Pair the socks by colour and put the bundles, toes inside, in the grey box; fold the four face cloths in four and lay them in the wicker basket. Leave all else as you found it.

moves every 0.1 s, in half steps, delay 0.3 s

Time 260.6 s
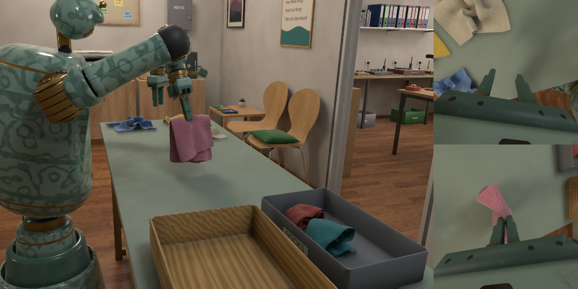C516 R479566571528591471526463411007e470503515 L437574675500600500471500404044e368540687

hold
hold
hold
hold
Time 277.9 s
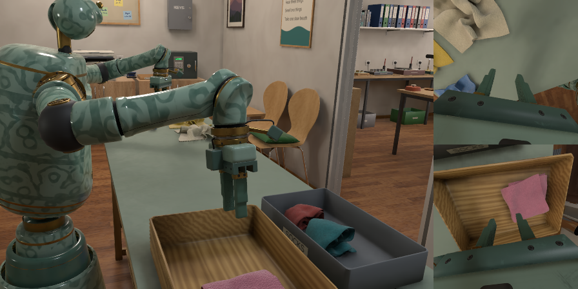C516 R508575424508598484544483412044e433537422 L442576676499600500458499409044e373542686

R478488581506472505500 L530514508501524498500
R476494580506472505500 L530514505498522499500
R475498581506470505500 L530514505498518499500
R476500583505470507500 L529514506500516497500
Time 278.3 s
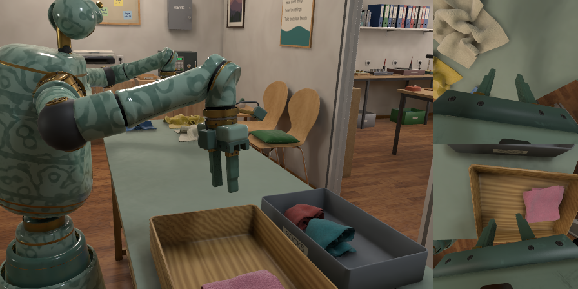C516 R504572441507599491561488422044e434536422 L449579678500600500441500419044e380546684

R475500584503470505500 L529514506500516497500
R473500583503470505500 L530514505498518499500
R473498583505470504500 L530514505498518496500
R475498584505470504500e527478515 L529516506498516496500e509512492
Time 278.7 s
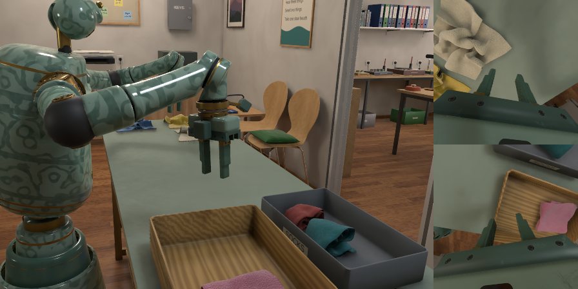C516 R499571459505600495577493437044e437534423 L456582679501600498431499428044e386550682

R473500583505470507500 L527518505500516497500e526522485
R475498581503470505500 L526516504498516499500e531528482
R476500580505470504500 L524518502498516499500
R476500580505470504500 L526518504500516497500
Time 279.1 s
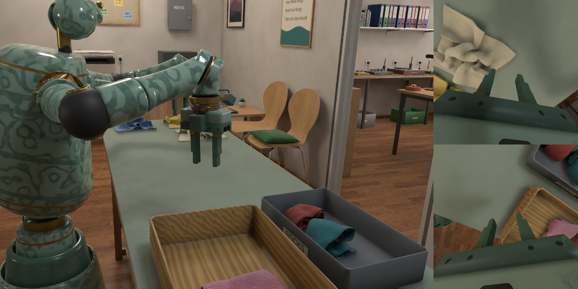C516 R493571477502600498590497456044e443530427 L462586681502600497422500438044e392554680

R476502580503468503500 L524518505500516497500
R476506580502466501500 L523520504498516499500
R477510578500468500500 L521522503498516499500
R479514577500468500500 L521522503498516499500
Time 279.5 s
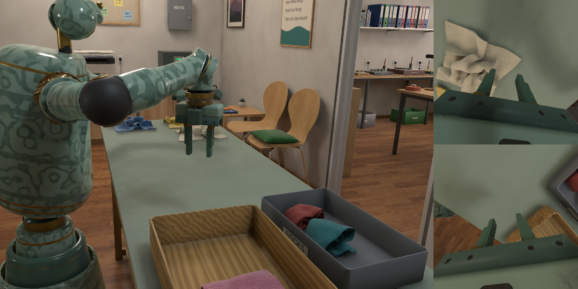C516 R489572495500600500598500478044e451526433 L468590681503600495415500448044e398558676

R479516577503468500500 L521522503498516499500
R477518578503468500500 L521524503500516497500
R479520577503468500500e542490558 L521524503500516497500e508510488
R481520571503470500500 L519522503498514499500e523510480
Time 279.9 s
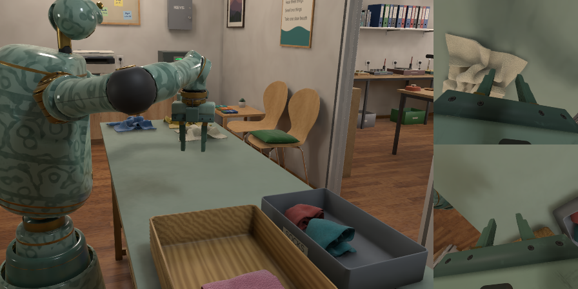C516 R484575512500600499600500502044e461523443 L473595682502600493409499459044e404561672

R488512545501480498500 L511512502500508500500
hold
hold
R500498500 L497498500
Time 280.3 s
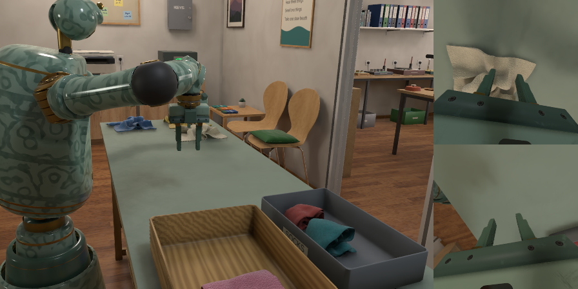C516 R481579526500600499597500523044e469521454 L477600683502600491405500468044e408563668

L497504500500500500497
L497516495
L496530489501500498496
L496534489503500500500
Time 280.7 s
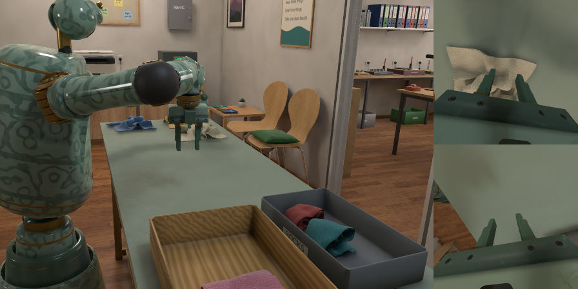C516 R481579526500600500597500523044e469521455 L477601683503600492405500469041e408563668

L495532490502500501497
L497526492
L498522496
L498518499
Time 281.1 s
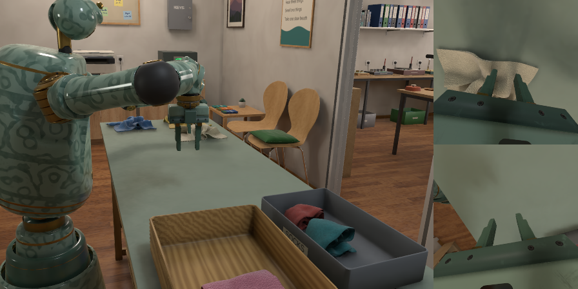C516 R481579526500600500597500523044e469521455 L476608681502600493405500469034e406568667

L500514500
L500510500
L498508499
hold
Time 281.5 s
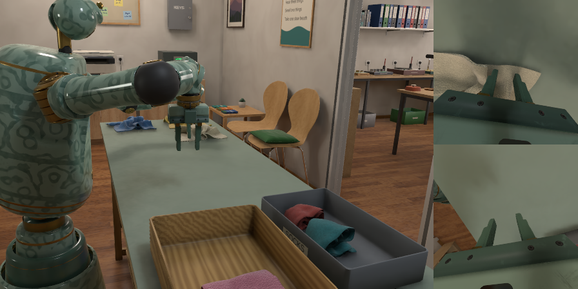C516 R481579526500600500597500523044e469521455 L476612680502600493405500469034e406570667

L498504499502500501500
hold
hold
L497504485
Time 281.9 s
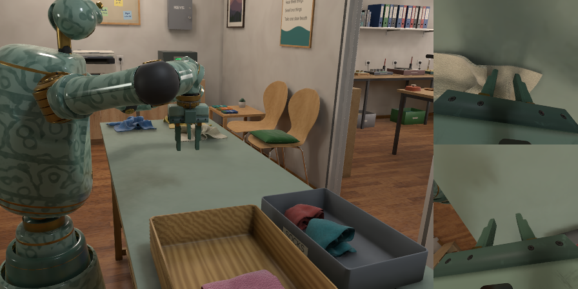C516 R481579526500600500597500523044e469521455 L476612680502600494405500468034e406570666

L496504470
L496504462
L494504461
L496504459
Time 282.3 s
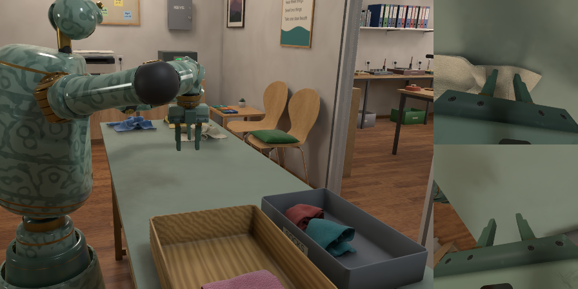C516 R481579526500600500597500523044e469521455 L476612677502600494405500468034e405571666

L494504458
L495504456
L494504458
L494504455
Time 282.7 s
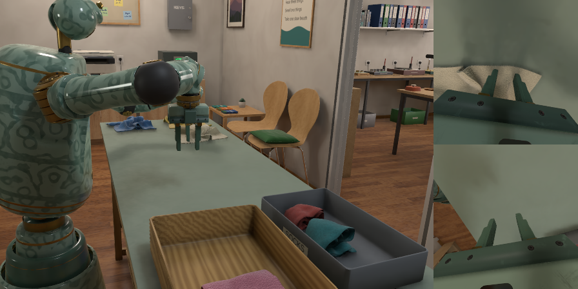C516 R481579526500600500597500523044e469521455 L475612669502600494405500468034e403573667

L494504455
L495504454
L495504454e499512492
L494504452e501514490
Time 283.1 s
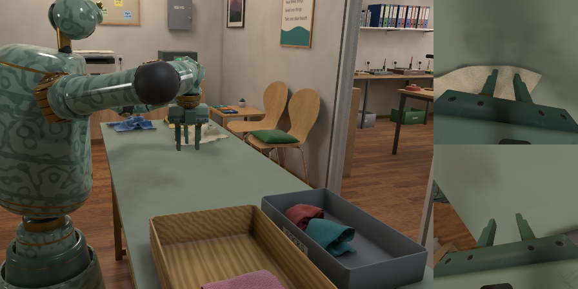C516 R481579526500600500597500523044e469521455 L474612660502600495405500468034e402574666

L495504451
L495504451
L495504451
L494504449
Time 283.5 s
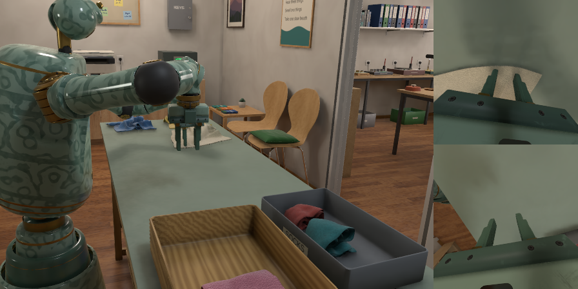C516 R481579526500600500597500523044e469521455 L473612651502600494405500468034e403575665

L494504449
L493504447
L493504447
L493504447
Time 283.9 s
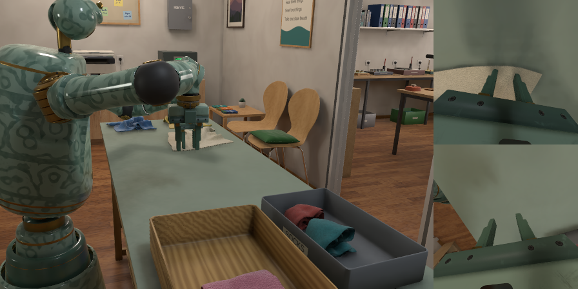C516 R481579526500600500597500523044e469521455 L472612641502600495405500468034e404576664

L493504444
L493504444
L493504444e511512481
L492504442
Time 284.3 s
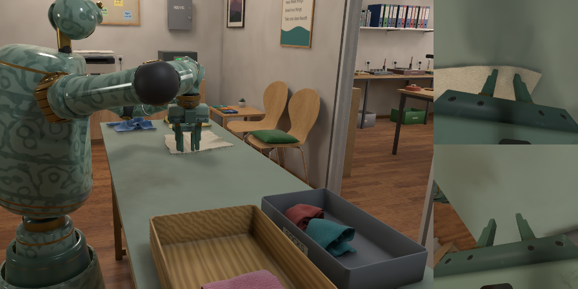C516 R481579526500600500597500523044e469521455 L471612630502600494405500468034e406576662

L493504441
L493504441
L493506441
L491504440
